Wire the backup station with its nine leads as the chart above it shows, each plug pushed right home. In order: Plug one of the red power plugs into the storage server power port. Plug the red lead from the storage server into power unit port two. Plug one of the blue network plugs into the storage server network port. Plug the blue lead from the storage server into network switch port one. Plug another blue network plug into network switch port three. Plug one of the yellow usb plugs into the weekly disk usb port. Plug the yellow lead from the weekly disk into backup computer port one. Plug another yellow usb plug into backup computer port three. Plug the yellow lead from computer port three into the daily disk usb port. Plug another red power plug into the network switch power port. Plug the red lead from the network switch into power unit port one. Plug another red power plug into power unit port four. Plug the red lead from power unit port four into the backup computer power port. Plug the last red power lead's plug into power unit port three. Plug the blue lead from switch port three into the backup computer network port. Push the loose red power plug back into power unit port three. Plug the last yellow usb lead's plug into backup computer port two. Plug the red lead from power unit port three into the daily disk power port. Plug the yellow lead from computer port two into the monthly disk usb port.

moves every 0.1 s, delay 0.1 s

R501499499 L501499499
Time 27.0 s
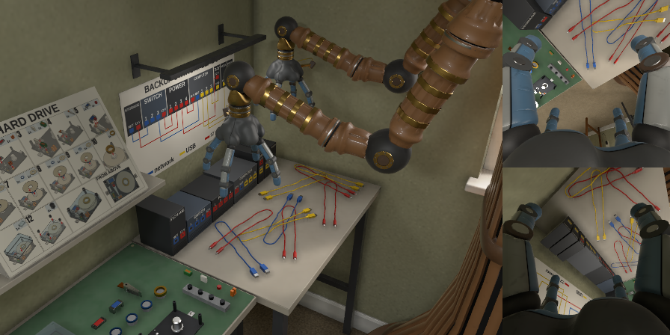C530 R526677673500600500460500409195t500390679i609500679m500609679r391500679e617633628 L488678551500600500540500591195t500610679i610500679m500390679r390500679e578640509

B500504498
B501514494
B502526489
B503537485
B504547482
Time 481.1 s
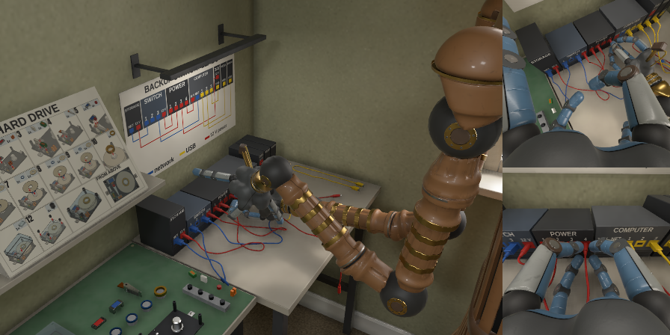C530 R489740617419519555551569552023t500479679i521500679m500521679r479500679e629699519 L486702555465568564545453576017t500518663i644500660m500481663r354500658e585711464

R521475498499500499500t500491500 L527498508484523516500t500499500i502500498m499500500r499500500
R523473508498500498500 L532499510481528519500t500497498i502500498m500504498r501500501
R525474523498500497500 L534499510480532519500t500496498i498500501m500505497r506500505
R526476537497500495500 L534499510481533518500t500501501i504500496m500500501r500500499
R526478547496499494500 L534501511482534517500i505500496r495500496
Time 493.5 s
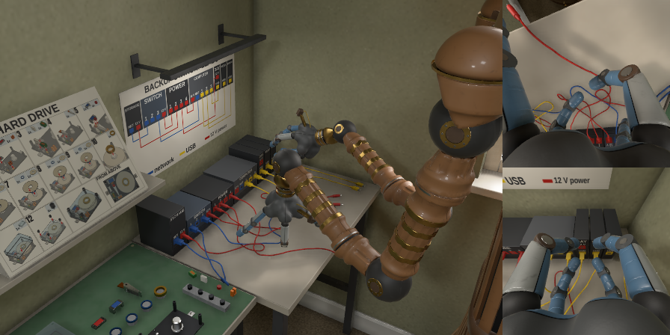C530 R523715664424545547564563543042t500469679i531500679m500531679r469500679e626705541 L523740562501599511508511401022t500521663i646500657m500479663r360500663e578709475

L520500528505462494500
L518503526505465494500
L515504521504470494500
L511504515503479495500
L507503510503487497500
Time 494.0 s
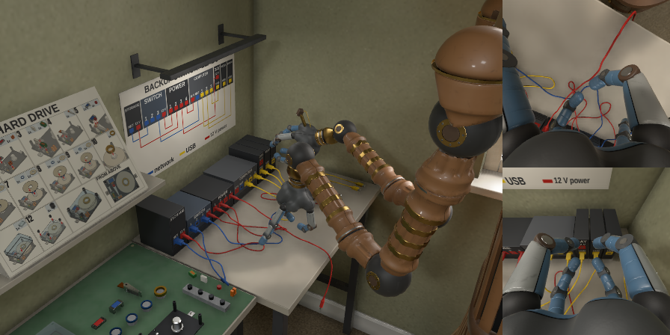C530 R522715664424545547564563543042t500469679i531500679m500531679r469500679e626705541 L533741576501598518568512427022t500521663i646500657m500479663r360500663e579708478

L504501504502493499500
hold
hold
hold
hold
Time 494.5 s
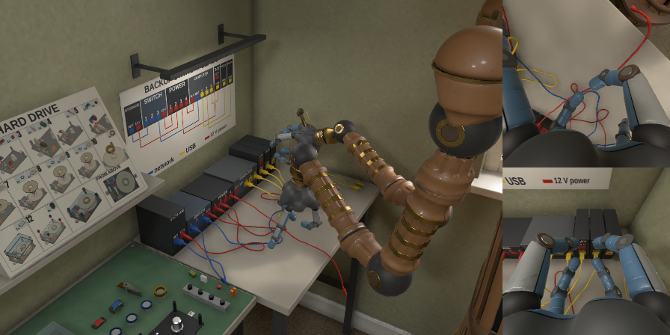C530 R522715664424545547564563543042t500469679i531500679m500531679r469500679e626705541 L534741578501598520574513434022t500521663i646500657m500479663r360500663e580708478

hold
hold
hold
hold
L501499500
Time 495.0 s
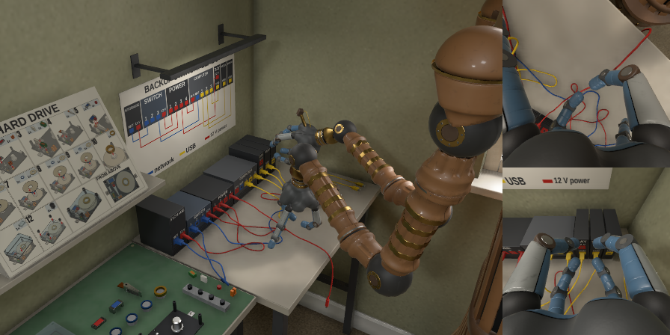C530 R522715664424545547564563543042t500469679i531500679m500531679r469500679e626705541 L534741578501598520574513434022t500521663i646500657m500479663r360500663e580708478

hold
hold
hold
hold
hold
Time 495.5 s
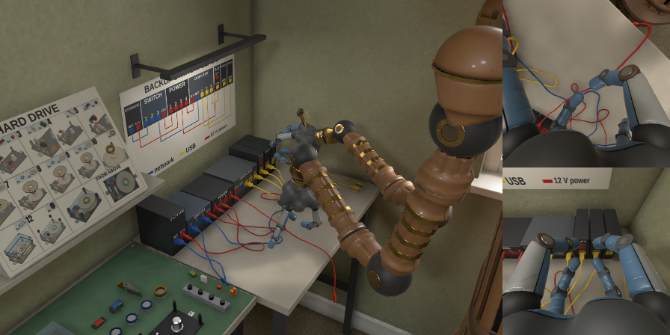C530 R522715664424545547564563543042t500469679i531500679m500531679r469500679e626705541 L534741578501598520574513434022t500521663i646500657m500479663r360500663e580708478

hold
hold
hold
hold
hold
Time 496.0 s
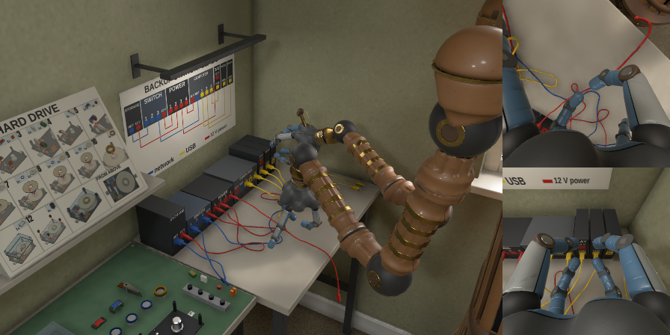C530 R522715664424545547564563543042t500469679i531500679m500531679r469500679e626705541 L534741578501598520574513434022t500521663i646500657m500479663r360500663e580708478

hold
hold
hold
hold
hold
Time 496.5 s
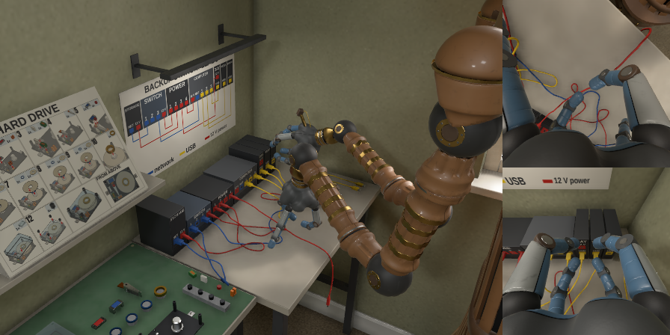C530 R522715664424545547564563543042t500469679i531500679m500531679r469500679e626705541 L534741578501598520574513434022t500521663i646500657m500479663r360500663e580708478

hold
hold
hold
hold
hold
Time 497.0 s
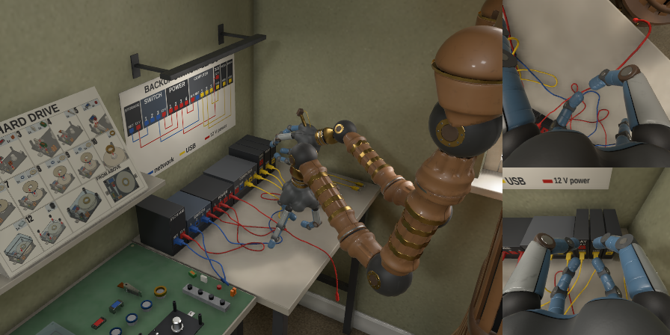C530 R522715664424545547564563543042t500469679i531500679m500531679r469500679e626705541 L534741578501598520574513434022t500521663i646500657m500479663r360500663e580708478

hold
hold
hold
hold
hold
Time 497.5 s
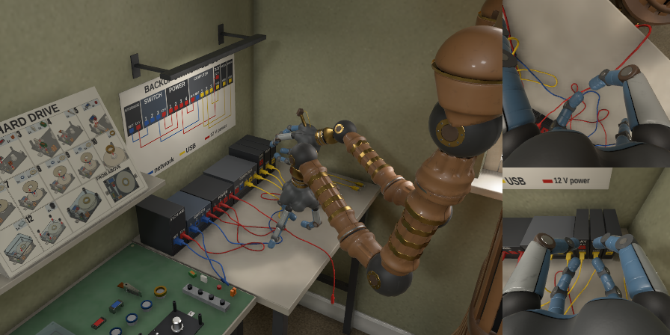C530 R522715664424545547564563543042t500469679i531500679m500531679r469500679e626705541 L534741578501598520574513434022t500521663i646500657m500479663r360500663e580708478

hold
hold
hold
L502499497499506501500t500499500m500501500
L505499494499512502500t500498499i498500502m500503499r495500496
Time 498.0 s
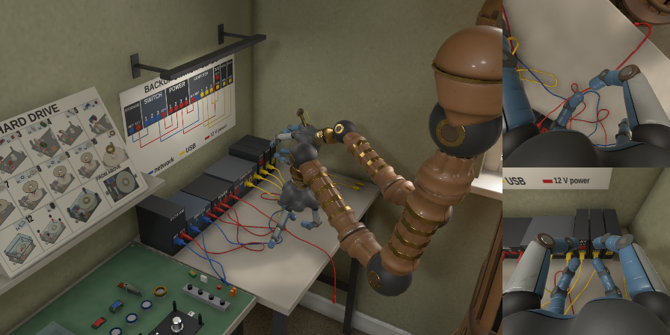C530 R522715664424545547564563543042t500469679i531500679m500531679r469500679e626705541 L534741578501598520573513433022t500521663i646500657m500479663r360500663e580708478

L508499491498521504500t500499500i500501500m500501500r494500495
L511500487496530506500i501500500r495500496
L514502484495538506500r496500497
L516503482495543506500
L516504481495544505500i499500501
